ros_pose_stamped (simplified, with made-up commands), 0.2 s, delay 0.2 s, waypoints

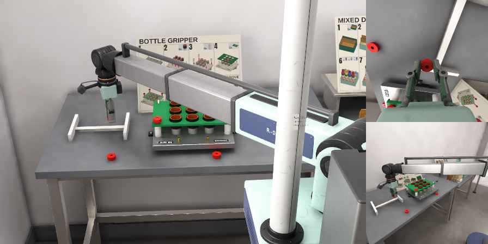R 773 610 81, 0 0 -100, 97 24 0, 29. Camera -847 385 923, 88 -2 -48, -4 -100 -3
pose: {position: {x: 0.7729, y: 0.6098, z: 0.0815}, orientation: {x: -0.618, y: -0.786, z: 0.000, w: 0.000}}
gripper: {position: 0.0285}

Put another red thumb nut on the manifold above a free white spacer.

pose: {position: {x: 0.7998, y: 0.5439, z: 0.1049}, orientation: {x: -0.347, y: -0.938, z: 0.000, w: 0.000}}
gripper: {position: 0.0176}
